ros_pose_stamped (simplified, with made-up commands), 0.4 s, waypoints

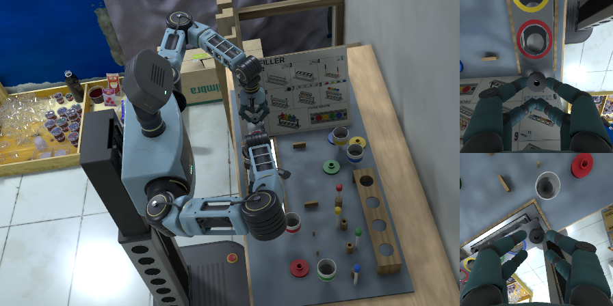R 327 -41 191, 0 0 -100, -50 -87 0, 27, tips 18 -22 131, 19 22 131, -19 22 131, -19 -22 131. L 331 287 170, 0 -1 -100, -100 9 0, 22, tips 18 20 131, 19 -19 130, -19 -6 127, -19 6 127. Base. Camera 335 -988 1601, -6 62 -79, 99 -8 -14
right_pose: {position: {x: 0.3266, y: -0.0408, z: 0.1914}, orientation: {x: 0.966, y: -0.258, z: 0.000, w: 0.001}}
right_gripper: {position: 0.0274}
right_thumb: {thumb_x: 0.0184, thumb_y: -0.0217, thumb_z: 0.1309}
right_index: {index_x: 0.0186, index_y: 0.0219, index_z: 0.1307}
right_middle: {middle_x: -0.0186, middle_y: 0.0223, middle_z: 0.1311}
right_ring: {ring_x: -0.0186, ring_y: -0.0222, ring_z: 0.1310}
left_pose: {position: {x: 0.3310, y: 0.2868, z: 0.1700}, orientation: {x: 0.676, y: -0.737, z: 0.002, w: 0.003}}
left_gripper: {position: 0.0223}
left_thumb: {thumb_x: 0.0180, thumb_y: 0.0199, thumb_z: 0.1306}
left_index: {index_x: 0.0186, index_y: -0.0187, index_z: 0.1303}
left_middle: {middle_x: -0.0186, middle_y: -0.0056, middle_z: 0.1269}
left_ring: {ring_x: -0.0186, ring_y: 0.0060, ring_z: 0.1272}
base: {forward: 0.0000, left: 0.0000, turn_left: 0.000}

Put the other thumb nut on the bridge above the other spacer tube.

right_thumb: {thumb_x: 0.0183, thumb_y: -0.0225, thumb_z: 0.1307}
right_index: {index_x: 0.0186, index_y: 0.0218, index_z: 0.1307}
right_middle: {middle_x: -0.0186, middle_y: 0.0224, middle_z: 0.1310}
right_ring: {ring_x: -0.0186, ring_y: -0.0226, ring_z: 0.1310}
left_pose: {position: {x: 0.3307, y: 0.2868, z: 0.1661}, orientation: {x: 0.676, y: -0.737, z: 0.002, w: 0.003}}
left_gripper: {position: 0.0069}
left_thumb: {thumb_x: 0.0184, thumb_y: 0.0058, thumb_z: 0.1257}
left_index: {index_x: 0.0196, index_y: 0.0024, index_z: 0.1213}
left_middle: {middle_x: -0.0186, middle_y: 0.0025, middle_z: 0.1229}
left_ring: {ring_x: -0.0186, ring_y: -0.0020, ring_z: 0.1232}
